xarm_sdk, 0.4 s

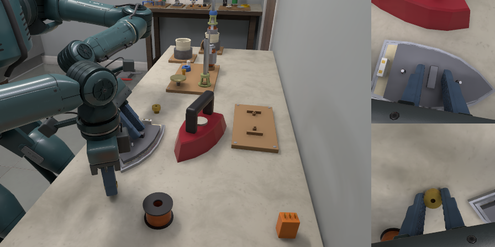R 444 -205 22, 0 1 -100, -46 89 1, 23. L 440 -37 40, 59 0 -81, 0 -100 0, 26. Base. Camera 663 -575 401, -16 84 -51, 98 19 0
right.set_servo_cartesian([444.3, -204.8, 22.2, 179.5, 0.2, -152.6])
right.set_gripper_position(181)
left.set_servo_cartesian([440.1, -36.7, 39.9, 179.7, -35.8, 0.3])
left.set_gripper_position(198)
base.move(0.0, 0.0, 0.0)

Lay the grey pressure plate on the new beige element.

right.set_servo_cartesian([444.3, -204.6, 22.4, 179.5, 0.2, -152.6])
right.set_gripper_position(4)
left.set_servo_cartesian([439.5, -35.1, 59.3, 179.7, -33.7, -6.2])
left.set_gripper_position(306)
